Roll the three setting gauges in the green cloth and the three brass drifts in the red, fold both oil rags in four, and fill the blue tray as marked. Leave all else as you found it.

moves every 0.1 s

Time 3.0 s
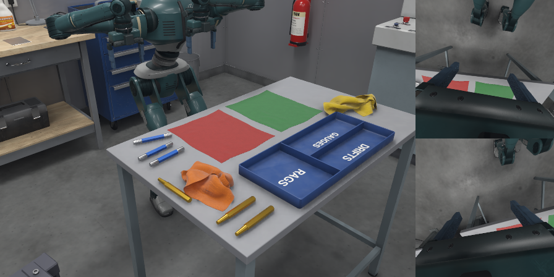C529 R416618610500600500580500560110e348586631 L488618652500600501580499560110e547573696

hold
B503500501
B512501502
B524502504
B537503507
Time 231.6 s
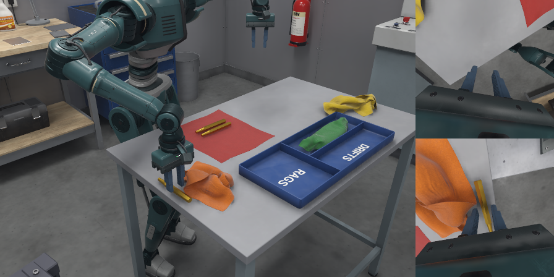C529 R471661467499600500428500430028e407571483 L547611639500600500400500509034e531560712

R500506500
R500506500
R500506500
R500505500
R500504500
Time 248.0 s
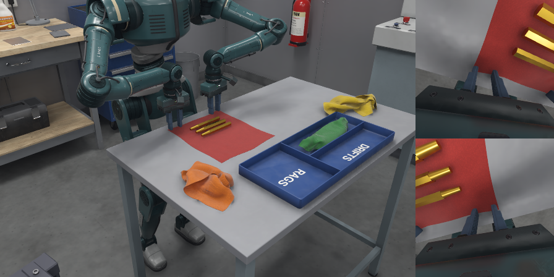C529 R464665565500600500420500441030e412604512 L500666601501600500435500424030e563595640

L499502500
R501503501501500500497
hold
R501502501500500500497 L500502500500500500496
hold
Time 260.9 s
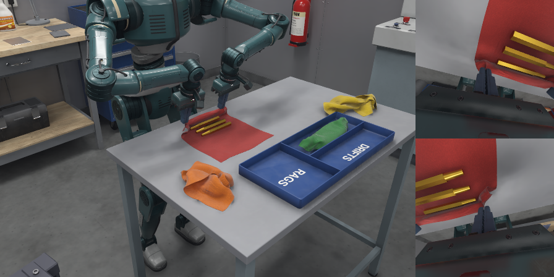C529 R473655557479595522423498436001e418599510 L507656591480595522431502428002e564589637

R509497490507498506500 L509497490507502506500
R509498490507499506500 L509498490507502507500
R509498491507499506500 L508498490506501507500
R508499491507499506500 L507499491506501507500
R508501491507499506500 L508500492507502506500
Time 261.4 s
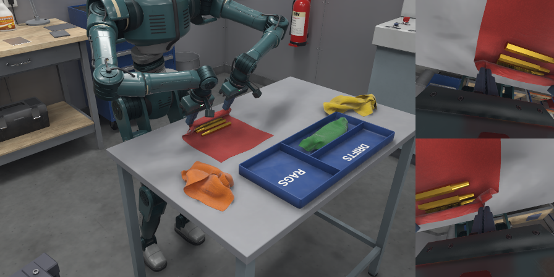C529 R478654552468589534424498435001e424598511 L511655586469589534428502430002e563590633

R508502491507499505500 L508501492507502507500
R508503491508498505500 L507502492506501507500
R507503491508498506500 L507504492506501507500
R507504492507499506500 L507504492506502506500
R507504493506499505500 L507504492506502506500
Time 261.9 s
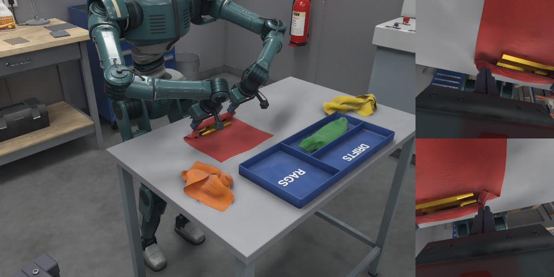C529 R482656548459579545426499433001e431600514 L515656582460580545426501433002e559592627

R506505493506499504500 L506504493506501505500
R506505494506500504500e514499505 L505505494505500505500
R505505494505500505500e514496504 L505505494505500504500
R505505494504500504500e515497504 L505505495504500504500
R505505495503500503500e513497504 L504505495504500503500
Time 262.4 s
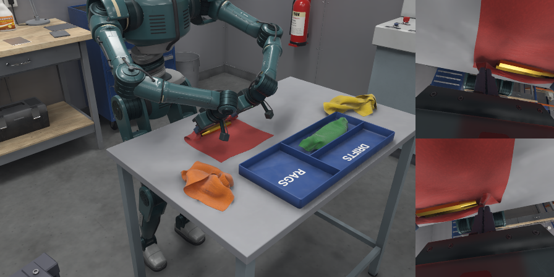C529 R484658545453571552426500433001e438599517 L518659579453572552426500433002e555595621

R503504496503500503500e510500505 L504504496503500503500
R502504497502500502500 L502504497503500502500
R501503498502500501500 L502503499
L501502499501500501500
R501501500
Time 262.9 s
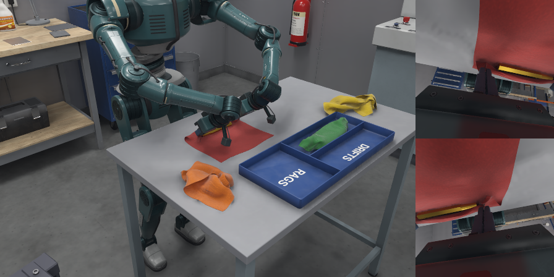C529 R485659544451568554426500432001e441600519 L519660577451568554426500433002e553597618

hold
R500500500500500501500
hold
hold
hold
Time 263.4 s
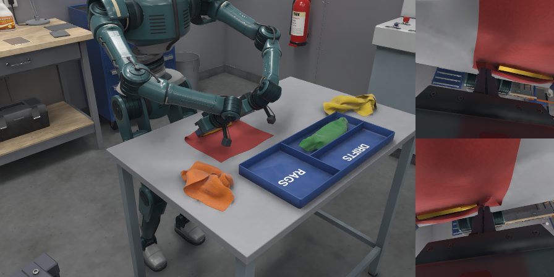C529 R485659544450568554426500432001e442600519 L519660577451568554426500433002e553597618

R500500499
L501500499
R501501498 L502500499501500500500
R501501497501500500500e505496500 L503500498
R501501496501500501500e506494500 L503501498501500501500
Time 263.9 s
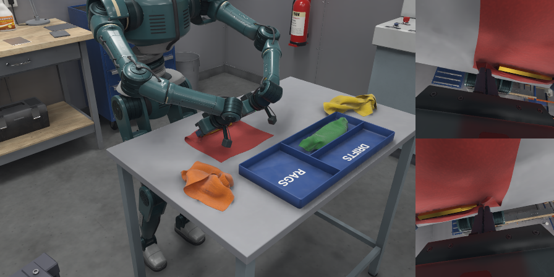C529 R486660543450567555426500433001e443599519 L520660577451568555426501433002e552597617

R502501495e506494501 L503501498
L503501499501501501500
R501500497 L503500499
R500501498501500501500 L502501500501500500500
L502500500
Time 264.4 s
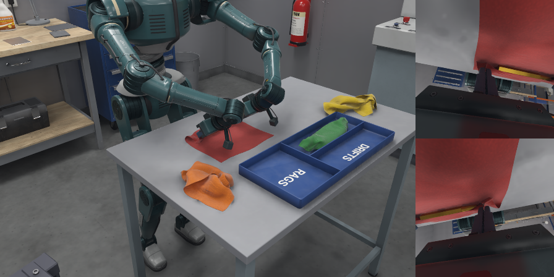C529 R487660542450566556426500433001e445598520 L521660576450566556426500433002e551597616

hold
R499500499
hold
hold
hold
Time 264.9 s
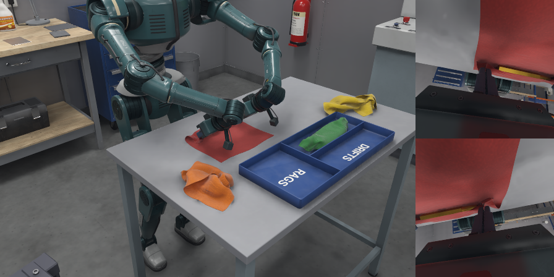C529 R487660542450566556426500433001e445598520 L521660576450566556426500433002e551597615

hold
hold
hold
hold
hold
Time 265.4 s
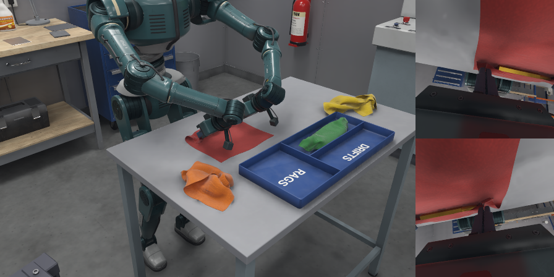C529 R487660542450566556426500433001e445598520 L521660576450566556426500433002e551597615

hold
hold
hold
hold
hold
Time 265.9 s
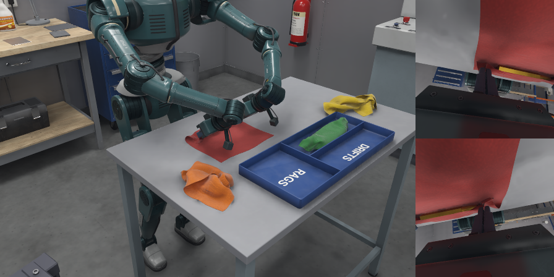C529 R487660542450566556426500433001e445598520 L521660576450566556426500433002e551597615

R499500499499499500515 L501500501500500500514
hold
R499500500500500500500
hold
R500500500
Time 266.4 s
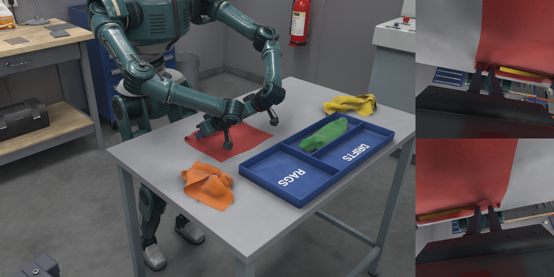C529 R486660541449566556426500433016e445598520 L522660576450566556426500433016e551597616

hold
hold
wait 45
R501500499 L501501498
R503500497499500499500 L502500497
R505500494498500499500 L505500494499500499500
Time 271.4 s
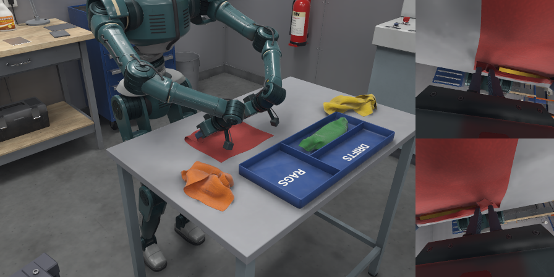C529 R487660541450567555426500433016e445598520 L522661576450566556426500433016e550597615

R507499492498500498500 L507499492498500498503
R509498491497500498500 L508498490497500497500
R509497491496500497500 L508497490496501497500
R509496492495498495500 L509497492493502496500
R508496492494497492500 L510496494491503495500
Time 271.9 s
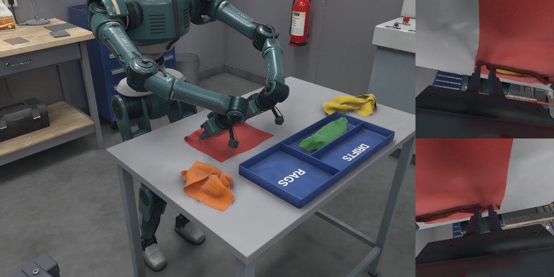C529 R491659537453572551427500432016e447595520 L526660571454572552425499434019e551594613

R508495493493496489500 L512494497489504494500
R508493494493495488500 L513492499488505494503
R507491495493495489500 L514491501488505494500
R507491497493496490500 L514490503489504494500
R505492498494497491500 L512490504491503495500
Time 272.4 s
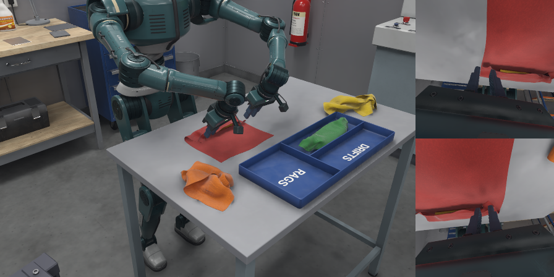C529 R495655534465586537433505426016e442590515 L533656571466586539420495440022e558588622

R504493499496497493500 L510491504493503497500
R502495499497498496500 L507494503495502498500
R501497499498499498500 L504497502497501499500
hold
R500500500500500499500
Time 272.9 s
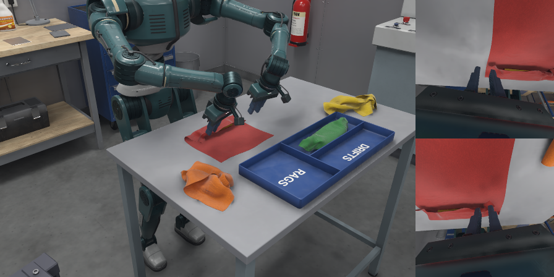C529 R496653533470590532436506423016e440588513 L536653573471590532418494443022e561586627

hold
hold
R501500501501498500503 L503500502499500499500
R502499502501496499504 L506499504499499498503
R503498504501493497500 L511497508498498497500
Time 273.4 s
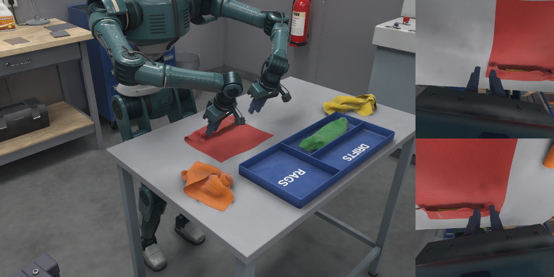C529 R497653534470590532438507422020e440588513 L537653573471590532418494443024e562585628

R504497505502490495503 L516496511497497496500
R505496506502487494500 L520495514495496495500
R505496508503485494503 L521495515495496494503
R505497509503484494500 L522495515495496493500
R505498508503485493500 L521495514495495494500
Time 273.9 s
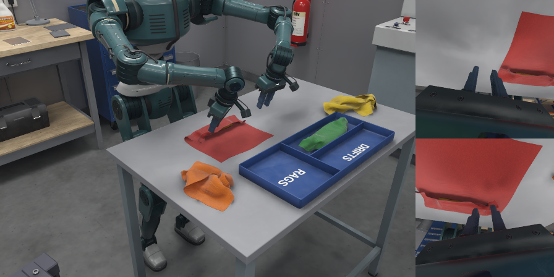C529 R499651537472591529459516410026e442588514 L546650580479595523421497438028e567582640

R505498508503485493500 L519496513495495494500
R505498509503485493505 L517497512495496494503
R505499510503484494500 L515499510496497494500
R505500509503484494500 L514500509497498495500
R504501510503484494500 L513500508497499497500
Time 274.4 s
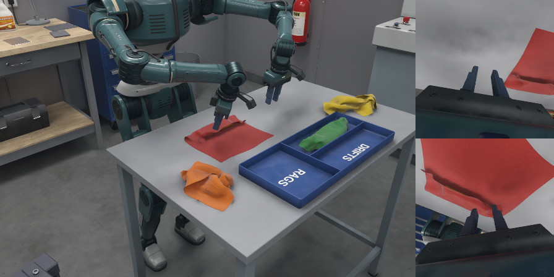C529 R502650542475593527488524404031e443588515 L555649586488598514426500433031e569579652

R504501511503484494505 L512500508497499497500e502494514
R504501513502484495500 L511500507497500497500
R504501513502484495500 L511500507497500497500
R504502513503484495500 L511500507497500498500
R504502513503484494505 L510500506497500498503
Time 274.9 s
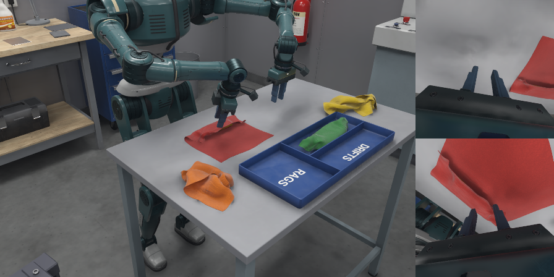C529 R504651548476594524519529406036e446589516 L561649590492599509426500433031e569578659

R504502514503484494500 L509500505497500497500
R503503513502484494500 L508500505497500497500
R503504511502485495500 L508500505497500497500
R502503510502484495505 L508500504497500498500
R501503509503484495500 L507500504497500498500
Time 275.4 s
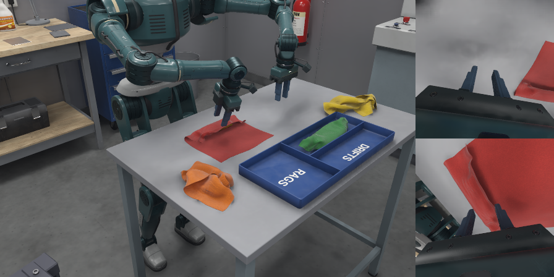C529 R505653554478595522547530417046e448590518 L565649593497600503426500433034e569577664

R501504508503485495500 L506500504497500497500
R500505505502488495500 L505500503
R499505503501491496500 L503500502499500499500
R498506501501495498500 L503500501
R499507501 L502500501
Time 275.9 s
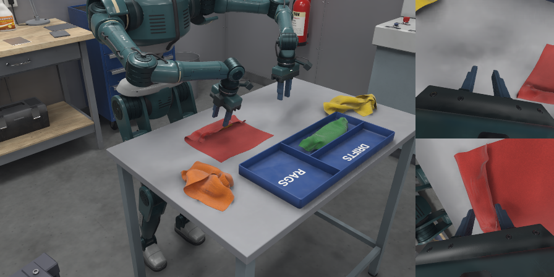C529 R505655557481596521565529429046e447591518 L567649594500600500426500433034e569577667

R500505500
R500503500
L500500501
hold
hold
hold
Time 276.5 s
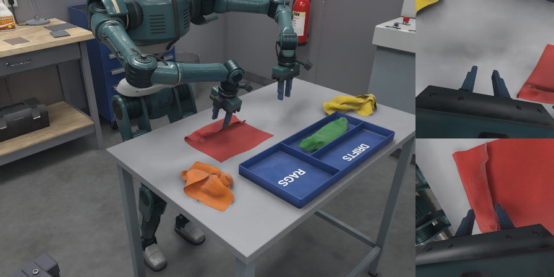C529 R505657557481596521565529429046e447592519 L568649595500600500426500433034e569577668

R500500501499500500500
R500500502498500499497
R500500504497500497500
R500500504495500495494
R499501505494500494500
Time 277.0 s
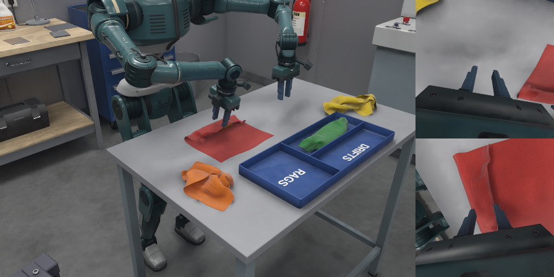C529 R505657558486598516566521428040e447592518 L568649595500600500426500433034e569577668

R499501505493500494500
R498502504493500494500
R499502502492500493497
R499503501493500494500
R499503501494500495500
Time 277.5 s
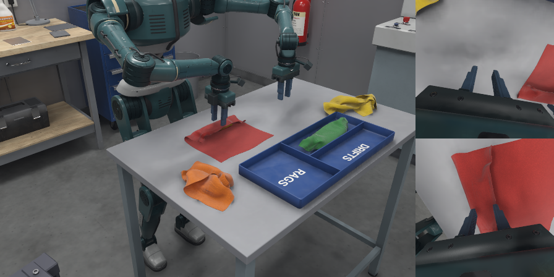C529 R504658560497600503568504426037e446591517 L568649595500600500426500433034e569577668

R499503501495500495500
R499503501496500496500
R500502500497500498500
R500502500498500499500
hold
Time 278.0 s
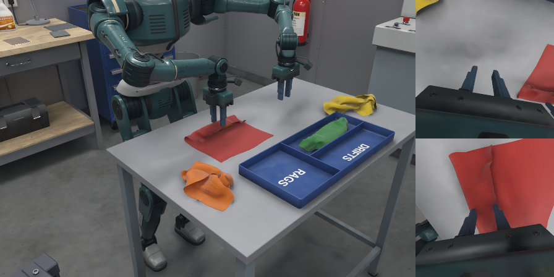C529 R504659560502600497568496426037e445591517 L568649595500600500426500433034e569577668

hold
hold
R500501500
R500503500500501499500
R500504500
hold
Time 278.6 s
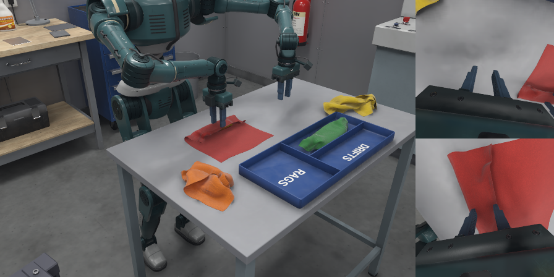C529 R504660560503600497567496426037e445591517 L568649595500600500426500433034e569577668

R500502500
R501502500500500500497
R501502499500500500509
R502501497
R504502496
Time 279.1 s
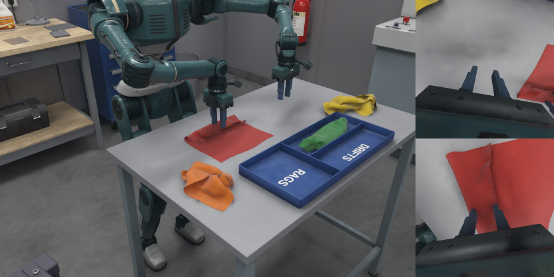C529 R505661559503600497567496426036e445592517 L568649595500600500426500433034e569577668

R504502495
R504501495
R504501495
R504501496
R504501496
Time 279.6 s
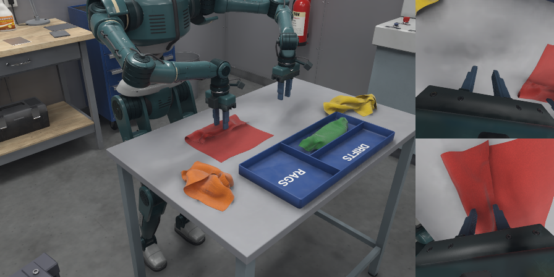C529 R507661557503600497567496426036e445591517 L568649595500600500426500433034e569577668

R504500496
R504501495
R504501496
hold
hold
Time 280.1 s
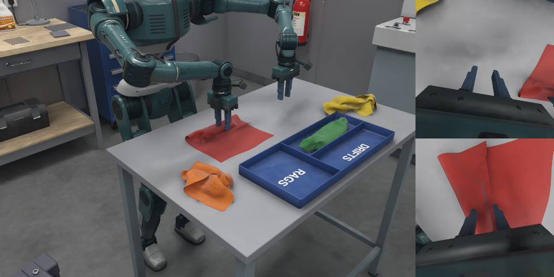C529 R508661556503600497567496426036e446591517 L568649595500600500426500433034e569577668

hold
hold
hold
hold
R501501499
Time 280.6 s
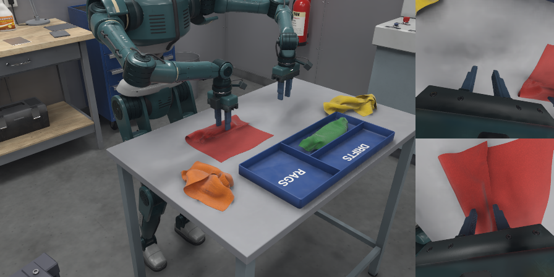C529 R508661556503600497567496426036e446591517 L568649595500600500426500433034e569577668

R502501497
R503502496
R504501495
R504501495
R505501495
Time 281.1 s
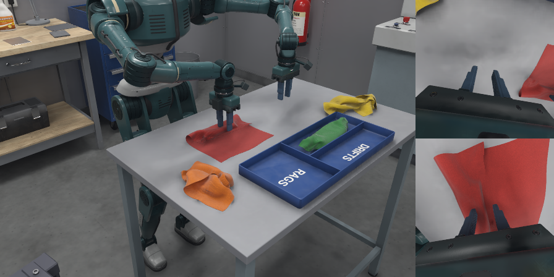C529 R510661554503600497567496426036e446591518 L568649595500600500426500433034e569577668

R504501495
R504501495
R504501495
R505501495
R504501496
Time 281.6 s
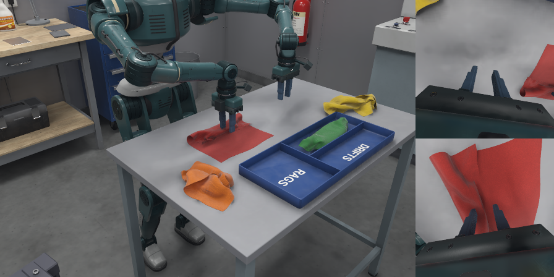C529 R512661551503600497567496426036e447591518 L568649595500600500426500433034e569577668

hold
hold
hold
hold
hold
R500501500500499500500
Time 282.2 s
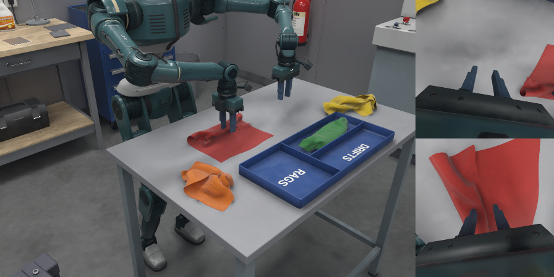C529 R512661551503600497567496426036e447591518 L568649595500600500426500433034e569577668

R501501498
R503502496
R505502495
R505501494
R505501494
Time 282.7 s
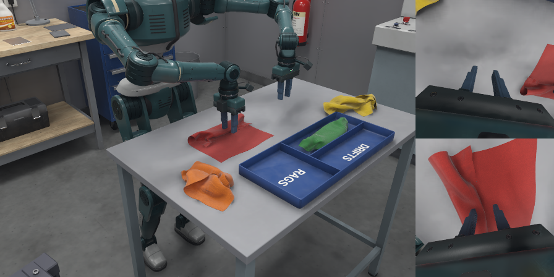C529 R514661550502600497568497426036e448590518 L568649595500600500426500433034e569577668

R505501493
R505502494
R506501494
R505501495
hold
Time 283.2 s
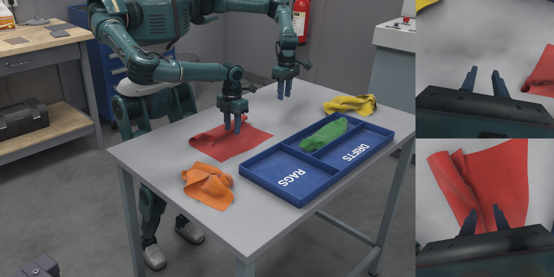C529 R516660547502600497568497426036e449590519 L568649595500600500426500433034e569577668

hold
hold
R499499500500500499497
R499496500500500500491
R497492501501500501500
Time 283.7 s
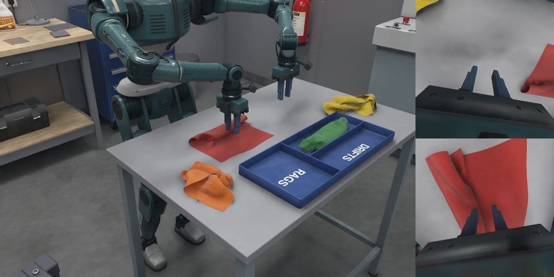C529 R516660546503600497568496426027e448590518 L568649595500600500426500433034e569577668

R495489504502500501488
R491491507502500501500
R488494510501500501488
R486497512
R485499513500501500493
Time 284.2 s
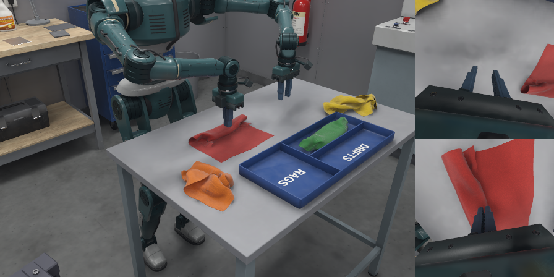C529 R511656550501600500568499426003e446588517 L568649595500600500426500433034e569577668

R486502513
R489504511
R493506508
R495508506
R497507504
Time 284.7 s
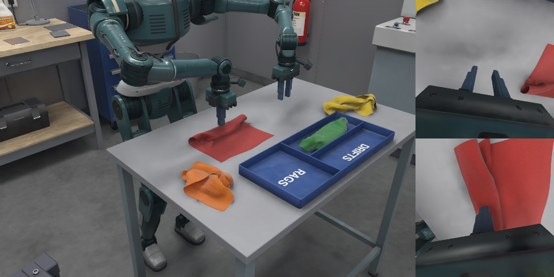C529 R506658555501600499567499426000e444590516 L568649595500600500426500433034e569577668

R498504503
R499502501
hold
hold
hold
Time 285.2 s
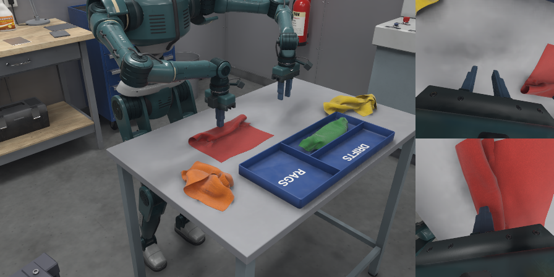C529 R506659556501600500567499426000e444591516 L568649595500600500426500433034e569577668

R500500500500499501500
hold
R501501500501500501500
hold
R500501501
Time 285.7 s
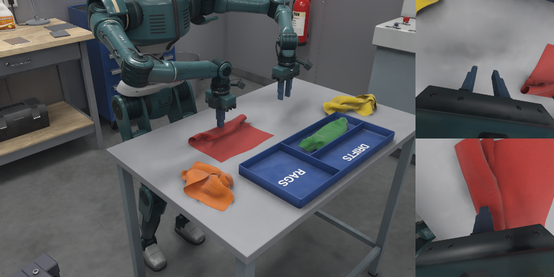C529 R506660556500600500567500426000e445591516 L568649595500600500426500433034e569577668

R500501501
R501502499
R503502496
R505502494
R507502493
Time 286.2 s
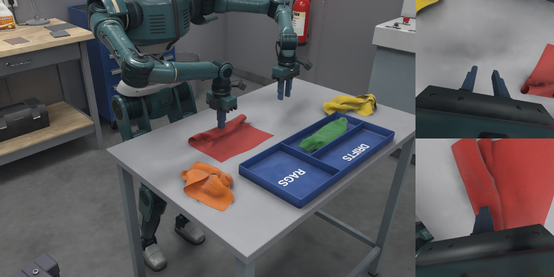C529 R507661555500600500567500426000e445591517 L568649595500600500426500433034e569577668

R507502493
R506502493
R506502493
R506502493
R506502493
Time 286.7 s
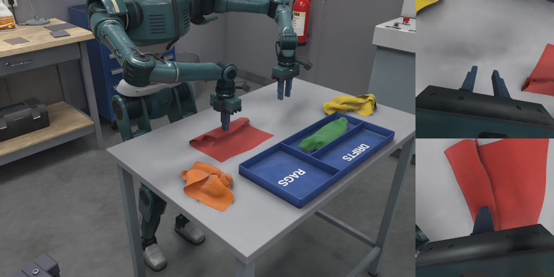C529 R510661551500600500567500426000e446591517 L568649595500600500426500433034e569577668

R506502493
R506501493
R506501493
R507501492
R507501492
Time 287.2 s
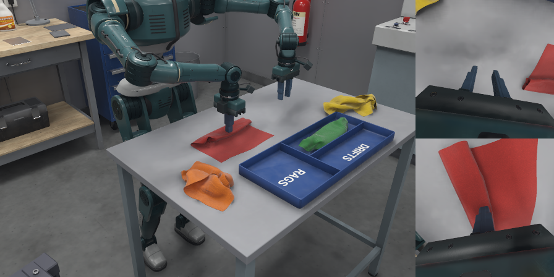C529 R513661548500600501567501426000e447590518 L568649595500600500426500433034e569577668

R507501493
R506501493
R506501493
R506501493
R506501493
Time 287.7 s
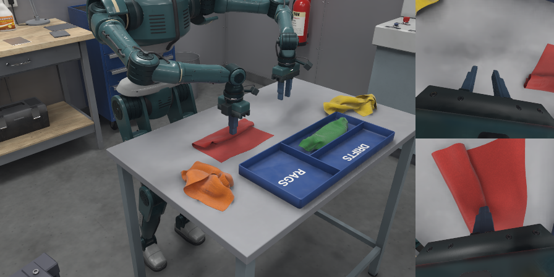C529 R517661544500600501567501426000e449590519 L568649595500600500426500433034e569577668

R506501493
R505500495
hold
hold
hold
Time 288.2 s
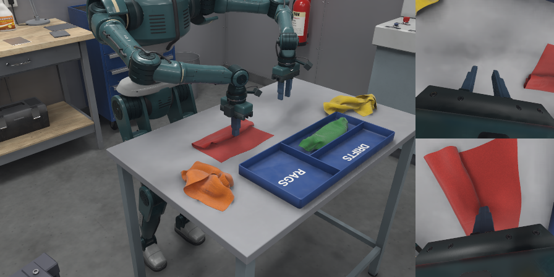C529 R518661542500600501567501426000e450590519 L568649595500600500426500433034e569577668

R500498500
R500495500
R500490500499499500500
R498488502
R495490505499500500500
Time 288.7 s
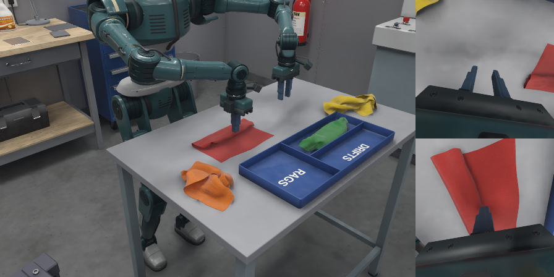C529 R518657543500600500568500427000e450588519 L568649595500600500426500433034e569577668

R491494509
R487497514
R485499517
R486502515
R489504512
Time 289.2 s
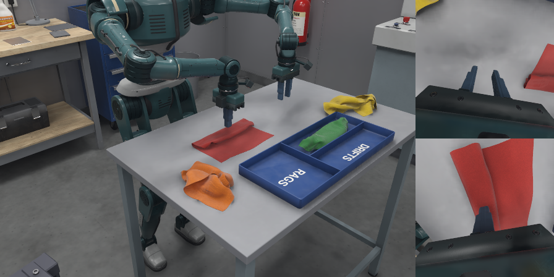C529 R512656550500600499568499426000e447588517 L568649595500600500426500433034e569577668

R493507508
R496509506
R497508504
R498505502
hold
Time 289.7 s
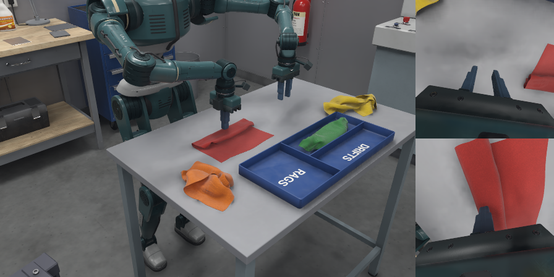C529 R510660552500600499568499426000e446590517 L568649595500600500426500433034e569577668

R500501500
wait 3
R500501500501500500500
R500502500501501499500
R500503499
R500502500
